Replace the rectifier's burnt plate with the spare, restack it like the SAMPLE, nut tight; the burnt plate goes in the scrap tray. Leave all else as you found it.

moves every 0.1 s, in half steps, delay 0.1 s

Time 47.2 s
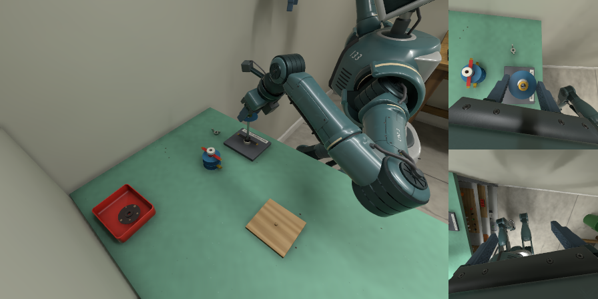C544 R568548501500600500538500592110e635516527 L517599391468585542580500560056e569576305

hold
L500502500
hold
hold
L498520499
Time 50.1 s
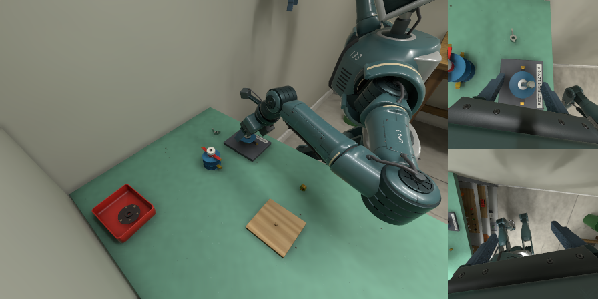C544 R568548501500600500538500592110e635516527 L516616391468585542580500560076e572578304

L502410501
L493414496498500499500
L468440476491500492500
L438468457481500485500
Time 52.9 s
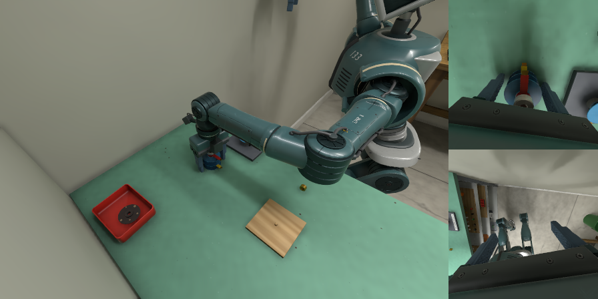C544 R568548501500600500538500592110e635516527 L487630368500600500579500561076e546574322

hold
hold
hold
hold
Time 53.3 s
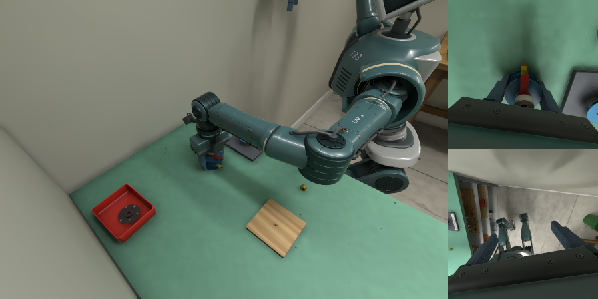C544 R568548501500600500538500592110e635516527 L487630368500600500580500561056e546574322

hold
hold
L498502499500500500490
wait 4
L498488499
L500472500
L503446502
L505428503
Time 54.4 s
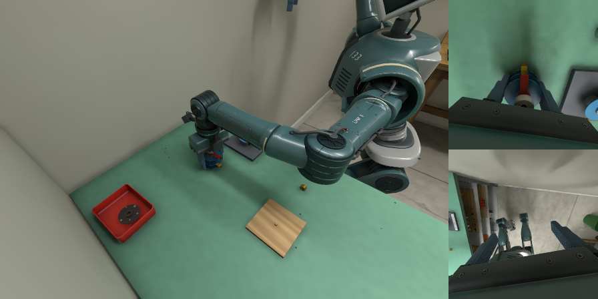C544 R568548501500600500538500592110e635517527 L487628368500600500579500561056e546573322

L511416509e499472504
L519414515
L532416521
L543424529
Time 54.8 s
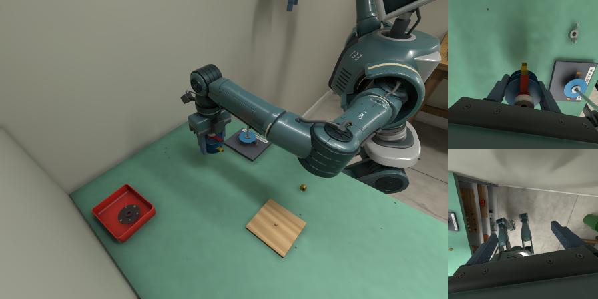C544 R568548501500600500538500592110e635517527 L489611370500600500579500561056e546568322

L554438538
L564452544
L571468549
L572482550
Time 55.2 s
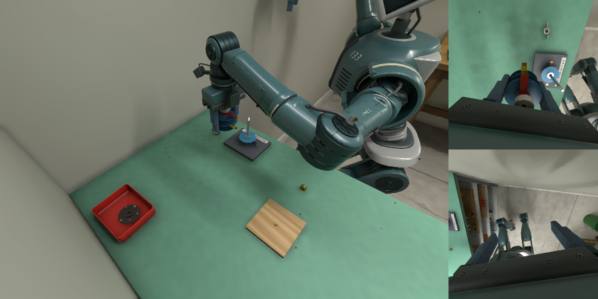C544 R568548501500600500538500592110e635517527 L503596379500600500579500561056e546564323

L567496547500500500500
L557506540e499488504
L537514527e499496502
L517516514e500500500
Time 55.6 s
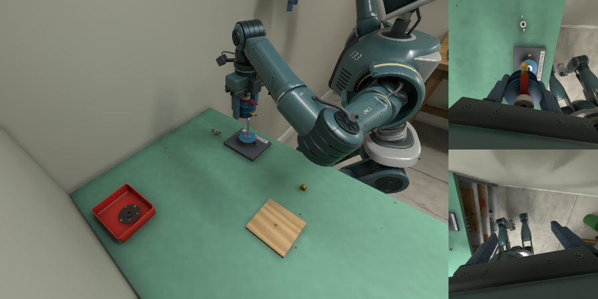C544 R568548501500600500538500592110e635517527 L515595388500600499579501561056e546563324

L506510506e501500498
L502502501e501500498
hold
hold
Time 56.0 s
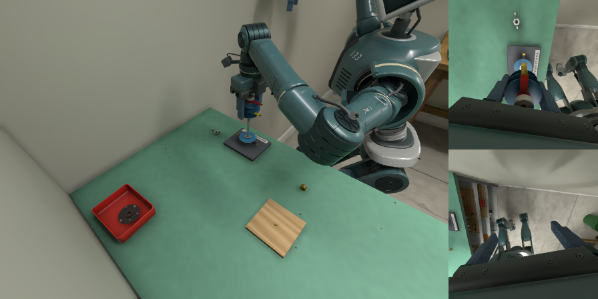C544 R568548501500600500538500592110e635516527 L517597390500600500579500561056e546563324

hold
L500502500
L498506499
L499510497
L501512498
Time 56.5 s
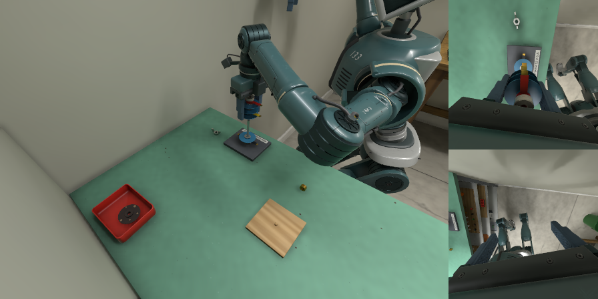C544 R568548501500600500538500592110e635516527 L517598390500600500579500561056e546564323

L500510500
L500510500
L500510500
L500510500
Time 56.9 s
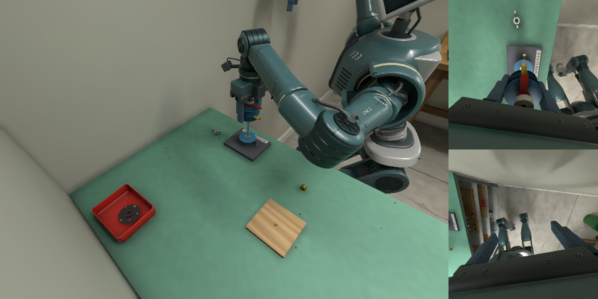C544 R568548501500600500538500592110e635516527 L517601390500600500580500561056e546564323

hold
hold
hold
L500524500
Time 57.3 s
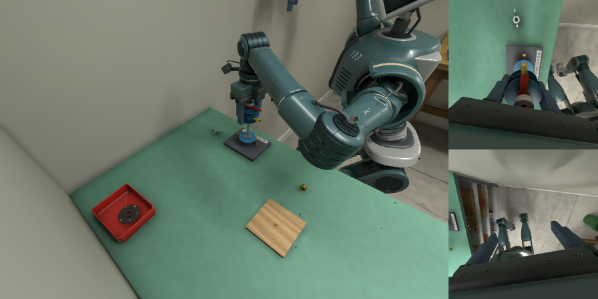C544 R568548501500600500538500592110e635516527 L517602389500600500579500561056e546565323

L500552500
L498566499
L498562499
L500544500
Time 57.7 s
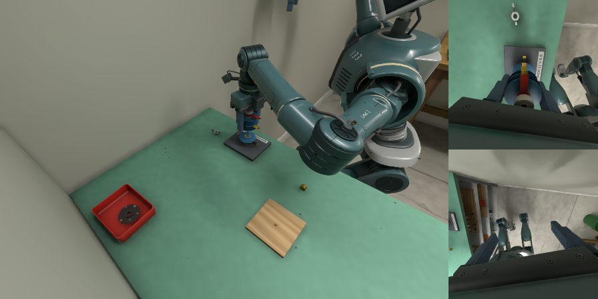C544 R568548501500600500538500592110e635516527 L517611389500600500580500561056e547568322

L500522500
L500508500
hold
hold
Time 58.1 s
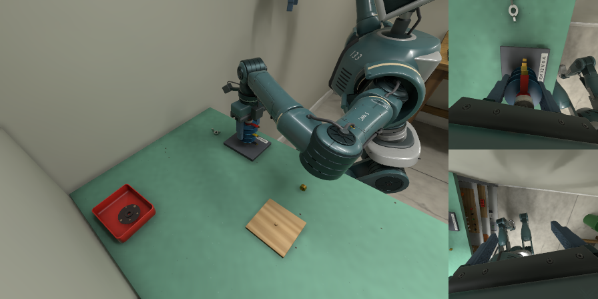C544 R568548501500600500538500592110e635516527 L517617389500600500580500561056e547570321

L500488500
L500476500
L500456500
L500436500
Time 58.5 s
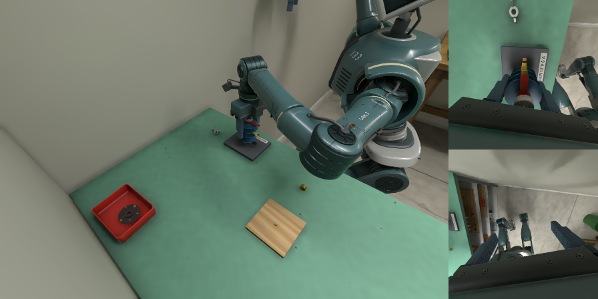C544 R568548501500600500538500592110e635516527 L517615389500600500580500561056e547569321

L500422500
L495420497e496472509
L469438477e501476506
L439464458
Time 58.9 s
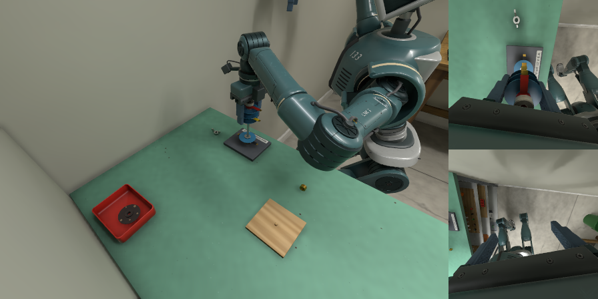C544 R568548501500600500538500592110e635516527 L517599389500600500580500560056e546565323

L425492446
L422514444
L427536447
L433554453
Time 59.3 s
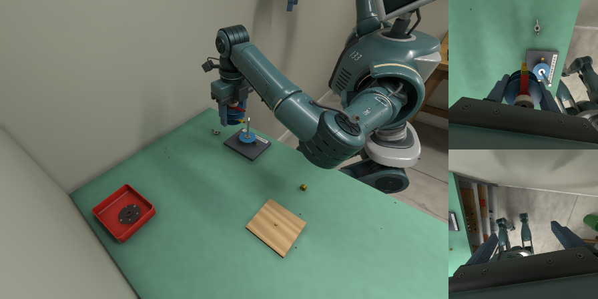C544 R568548501500600500538500592110e635517527 L500597377500600500579500561056e546565323

L443570463
L455584470
L468592479
L478594486
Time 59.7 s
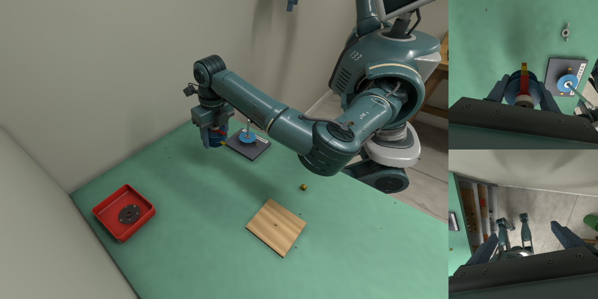C544 R568548501500600500538500592110e635517527 L490611370500600500580500561056e546569322

L488582492e503514495
L497564498
L499538502
L500518500
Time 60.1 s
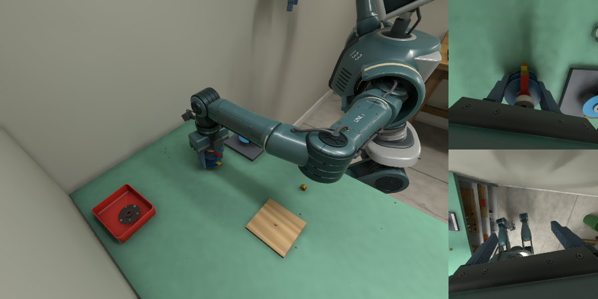C544 R568548501500600500538500592110e635516527 L487629368500600500580500561056e546573321

hold
L500504500500500500500
hold
hold
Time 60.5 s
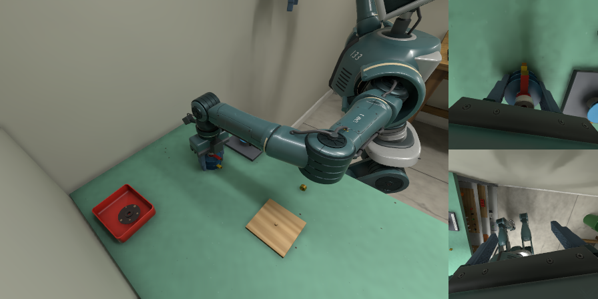C544 R568548501500600500538500592110e635516527 L487630368500600500580500561056e546573321

L500500500500500500500
hold
hold
hold
L500500500500500500520
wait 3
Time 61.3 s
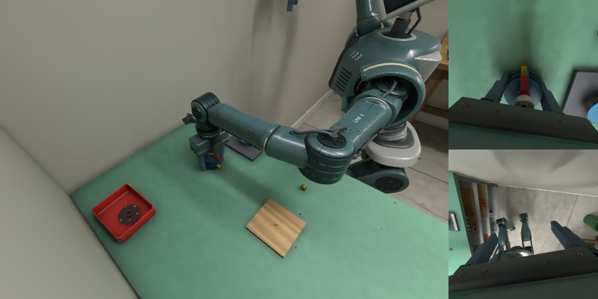C544 R568548501500600500538500592110e635516527 L487630368500600500580500561070e546573321

hold
hold
L500496500
L500488500
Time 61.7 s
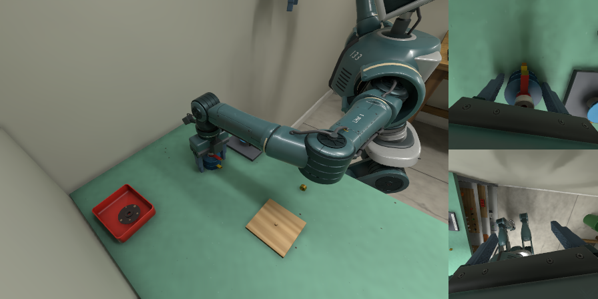C544 R568548501500600500538500592110e635516527 L487630368500600500580500561076e546573321

L500474500
L500456500
L500442500
L502434501
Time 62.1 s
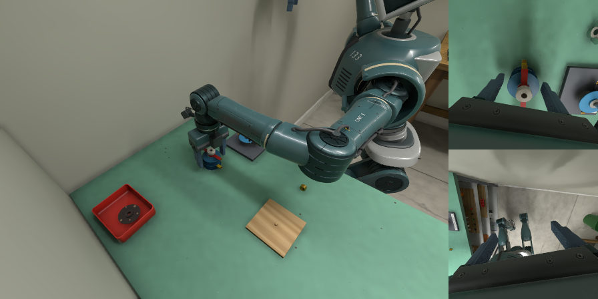C544 R568548501500600500538500592110e635516527 L487621368500600500580500561076e546571322

L509442497500494500500
L525462488498476499500
L540484479497460498460
L556496472498454496500
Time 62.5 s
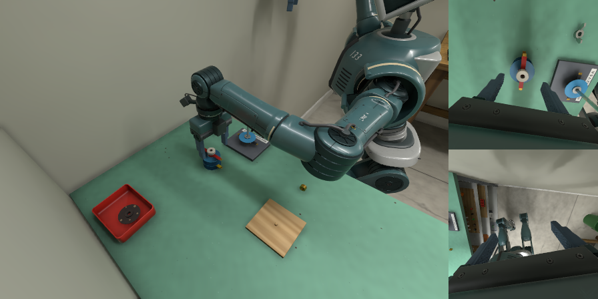C544 R568548501500600500538500592110e635516527 L491613366501600499572500570076e547570321

L567504467496452495500
L570508467496454492500
L571512468495454489500
L571518468496454488500
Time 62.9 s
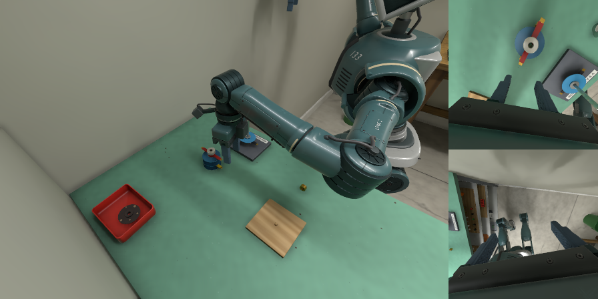C544 R568548501500600499538500592110e635516527 L507614359506600497539500592040e559574311

L571522468495454485500
L570520470497454483500
L570518470497454483500
L572516471499454483500
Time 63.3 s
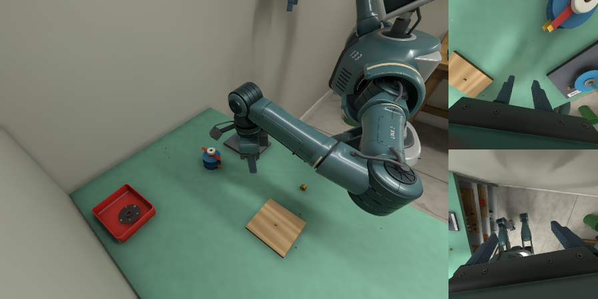C544 R568548501500600499538500592110e635516527 L521618353517599499510500600036e566576306

L572514471500454481500
L572510471503454478500e561524480
L572510473505454477500
L571508475508456477500
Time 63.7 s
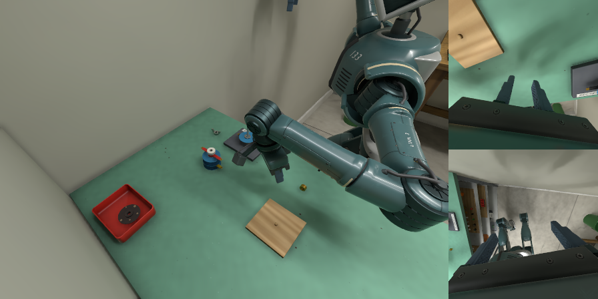C544 R568548501500600499538500592110e635517527 L537620347530595508474500597036e579580301

L569506476508456477500e578498484
L564504480511456476500e581480486
L553502485515454477500e572472492
Re498500499 L533498493517454478500e554468497
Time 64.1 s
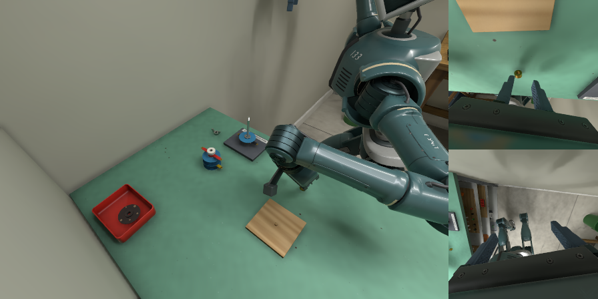C544 R568548501500600500538500592110e635516527 L552622343540587528443500582036e596581298

L517496499515462481500e536472500
L507498500509480489500e513480502
L500500500
hold
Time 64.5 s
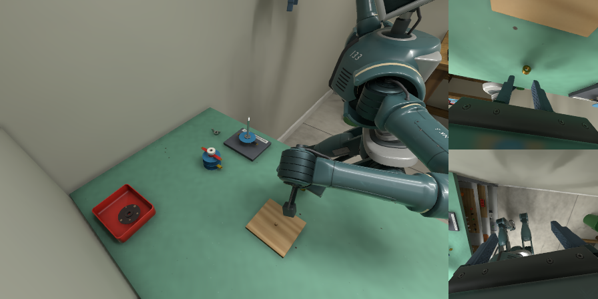C544 R568548501500600500538500592110e635516527 L555621342541579545426500567036e605575298

hold
L500508500
L501518503500502500500
L499530504
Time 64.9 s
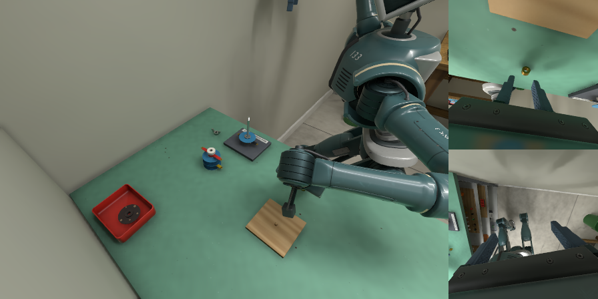C544 R568548501500600500538500592110e635516527 L555623342541579545427500568036e605575298

L499536504
L501526503500502500500
L501512503
L500504500
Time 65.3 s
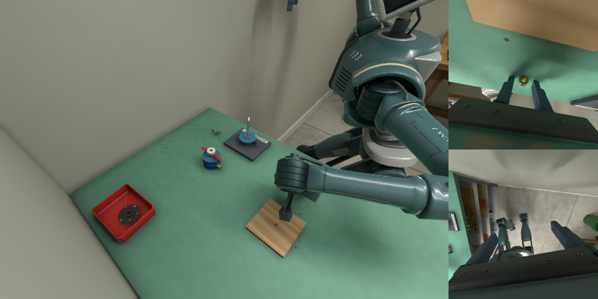C544 R568548501500600500538500592110e635516527 L555628343542579544427500569036e603575298

hold
hold
L498502499500500500464
hold
hold
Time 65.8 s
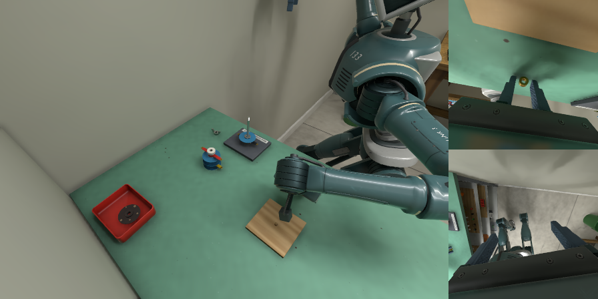C544 R568548501500600500538500592110e635516527 L555628343542579544427500569022e603574298

L499502502
hold
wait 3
L499496502
L499490502
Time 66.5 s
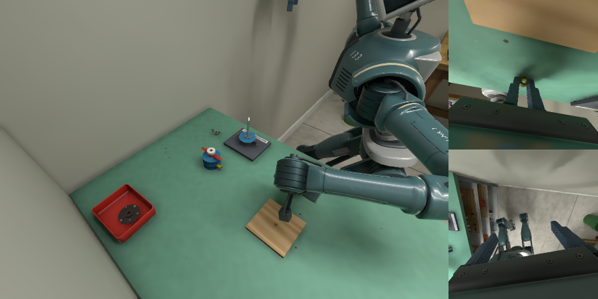C544 R568548501500600500538500592110e635516527 L555628343542579544427500569016e603574298

L502478501e506508499
L503468499498504503500
Re500500500 L499462497490518512500e496490499
L496458495482534520500e490470501
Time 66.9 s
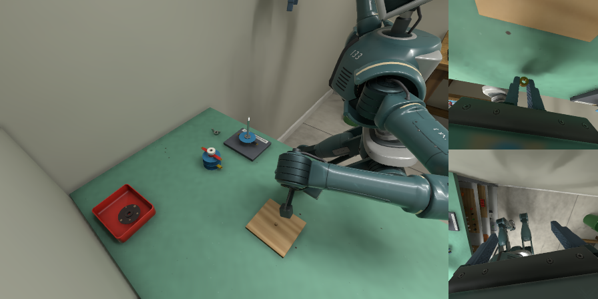C544 R568548501500600500538500592110e635516527 L555623343541581542429499571016e604574298

L492450497479542525500e483460503
L488446504481544528500e485458505
L483448511483544530500e481460507
L478450519486544532500e484460506
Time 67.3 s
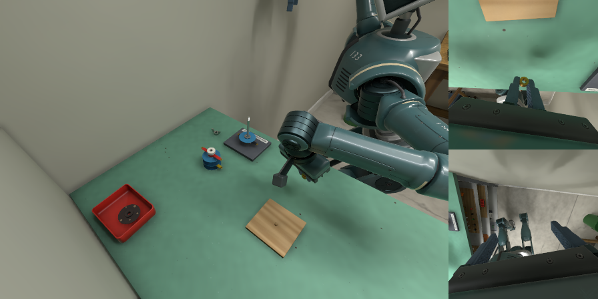C544 R568548501500600500538500592110e635516527 L553612343533593517455500589016e600566299

L472454525491544532500e483464508
L468460531492544533500e483466508
L463466538495544533500e477480506
L461470541499544535500
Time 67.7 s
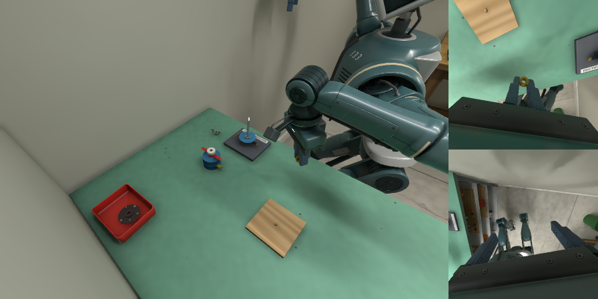C544 R568548501500600500538500592110e635516527 L546602349512599501487501599016e596559300

L460476546501544534500
L458478549504544534500
L456484552507544533500
L457486555511544534500
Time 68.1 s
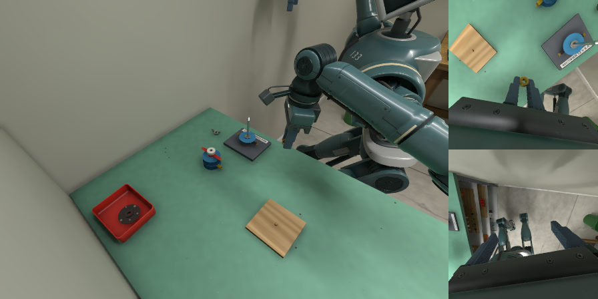C544 R568548501500600500538500592110e635516527 L539598357489599501517501599016e590563300

L458488556514544533500
L459492555515544532500
L460494557516544530500
L461494560520544528500
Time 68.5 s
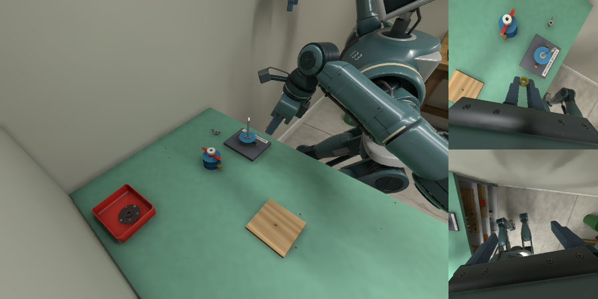C544 R568548501500600500538500592110e635516527 L528595371466592520552500585016e586567300

L461496560523544527500
L464498558525544524500
L470500552526544522500
L477504547528544519500
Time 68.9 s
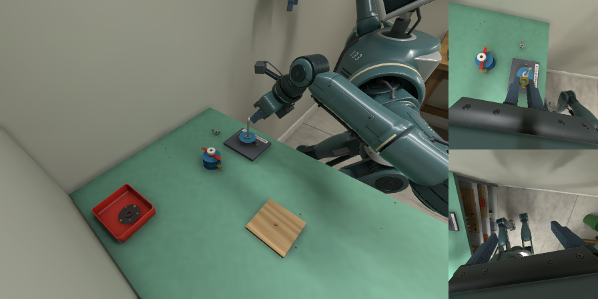C544 R568548501500600500538500592110e635516527 L520595384461579547578500563016e586568300

L488506533531544515500
L497506519531542515500
L498502506519526510500
hold
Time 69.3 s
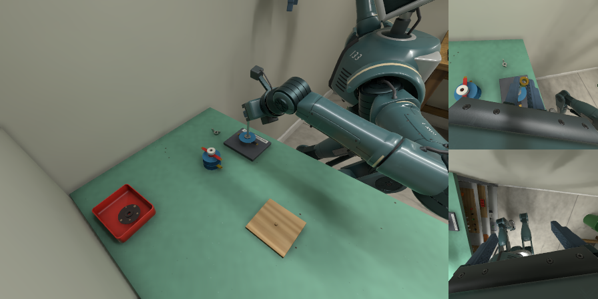C544 R568548501500600500538500592110e635516527 L517596390471561573593500537016e588570299

hold
L502500501
L502502501
L502506501
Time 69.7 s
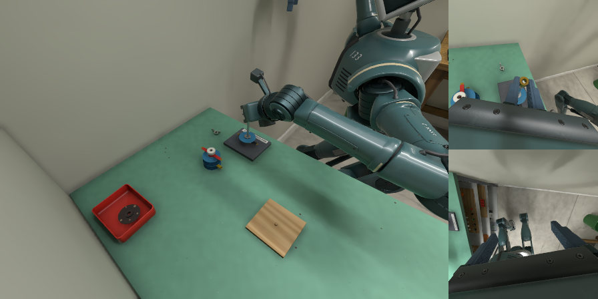C544 R568548501500600500538500592110e635516527 L517596390471561574593500536016e588570299

L500510500
L500512500
L500512500
L500512500
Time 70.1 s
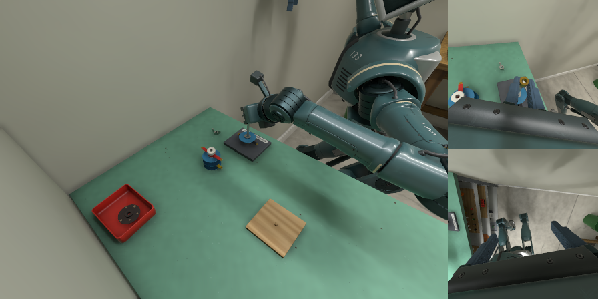C544 R568548501500600500538500592110e635516527 L517597390471561574593500536016e589569299

L500512500
L500512500
L500510500
L500512500
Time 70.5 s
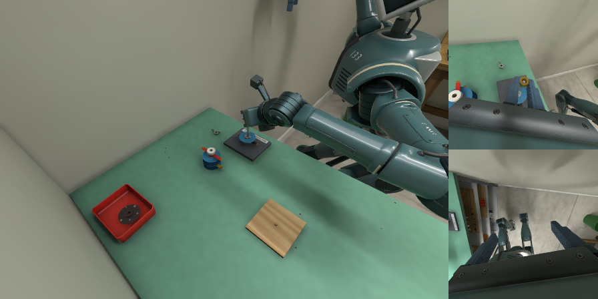C544 R568548501500600500538500592110e635516527 L517600390471561574593501536016e589569299

L500496500
hold
hold
hold
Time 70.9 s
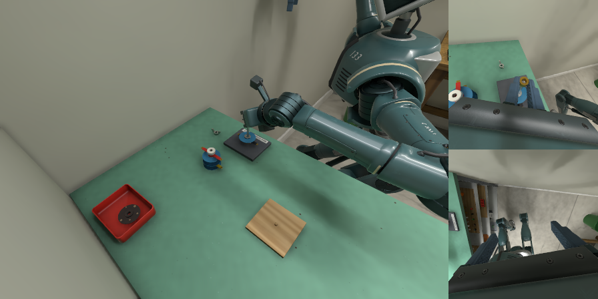C544 R568548501500600500538500592110e635516527 L517600390471561574593500536016e589569299

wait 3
L498500499
L498502499
L498508499
L500510500
L500508500
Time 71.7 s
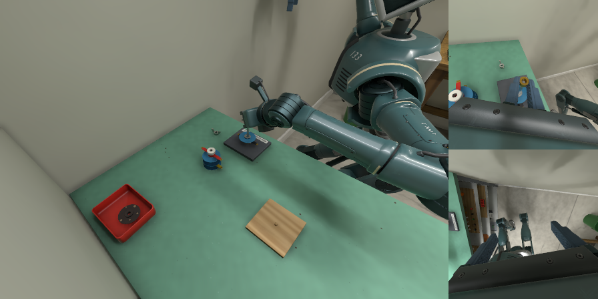C544 R568548501500600500538500592110e635516527 L517601390471561574593500536016e589569299

hold
L500502500
hold
hold
L500524500
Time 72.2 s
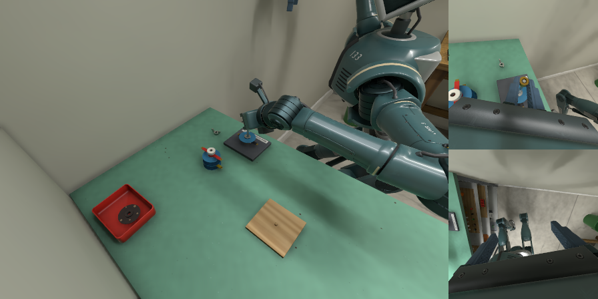C544 R568548501500600500538500592110e635516527 L517602390471561574593500536016e589569299

L500548500
L499562502
L499564502
L498548499
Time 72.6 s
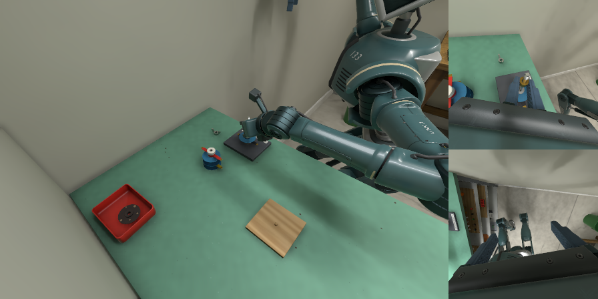C544 R568548501500600500538500592110e635516527 L517611390471561574593500536016e588569299

L498528499500500500500
hold
hold
L500502500500500500517
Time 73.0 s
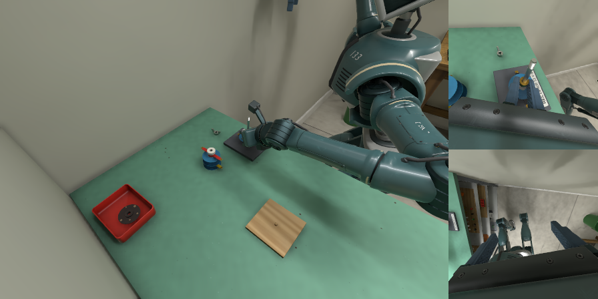C544 R568548501500600500538500592110e635516527 L517617390471560574593500536016e587569300

hold
hold
hold
L500496500
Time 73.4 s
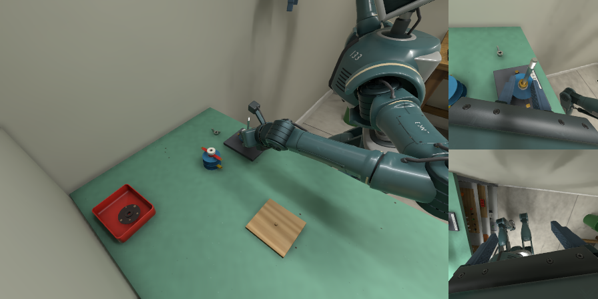C544 R568548501500600500538500592110e635516527 L517618390471560574593500536033e587569300

L500484500
L500468500
L500444500
L500426500
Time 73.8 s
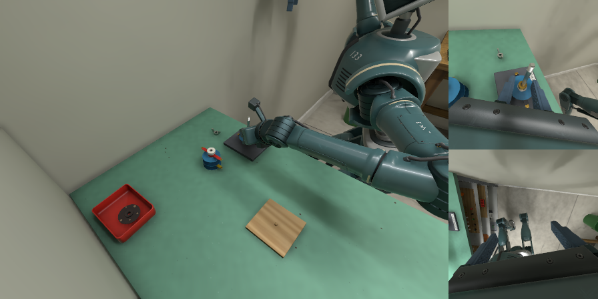C544 R568548501500600500538500592110e635516527 L517614390471561574593500536033e588569299

L501416498
L498418496498500499540
L480442487486498496540
L460468476473494490537
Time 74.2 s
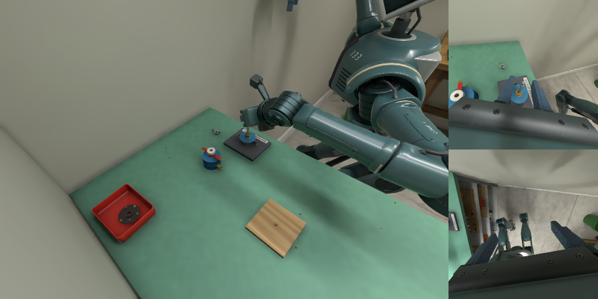C544 R568548501500600500538500592110e635516527 L517597389471561574593500536039e589569299

L447490468468492486500
L442504464468492486500
L442512464468494486500
L443514463468494486500
